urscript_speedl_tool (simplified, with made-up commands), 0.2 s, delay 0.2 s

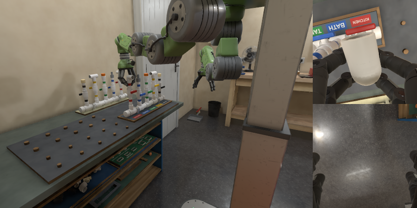R 351 263 1175, 0 100 0, -74 0 67, 126, tips 18 -74 147, 18 74 147, -18 74 147, -18 -74 147. L -184 189 992, 5 100 -8, -73 -1 -68, 16, tips 18 16 146, 18 -16 146, -18 -7 143, -18 6 143. Base. Camera 417, 0 31 95, 100 2 0

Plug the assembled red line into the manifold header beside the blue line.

right: speedl(in_tool([0.000, 0.000, 0.000, 0.00, 0.00, 0.00]), a=5)
right: rq_move(0)
right: set_thumb([0.000, 0.000, 0.000])
right: set_index([0.000, 0.000, 0.000])
right: set_middle([0.000, 0.000, 0.000])
right: set_ring([0.000, 0.000, 0.000])
left: speedl(in_tool([0.003, -0.002, 0.027, 0.00, 0.00, 0.00]), a=5)
left: rq_move(254)
left: set_thumb([0.000, 0.000, 0.000])
left: set_index([0.000, 0.000, 0.000])
left: set_middle([0.000, 0.000, 0.000])
left: set_ring([0.000, 0.000, 0.000])
set_base([0.000, 0.000, 0.00])
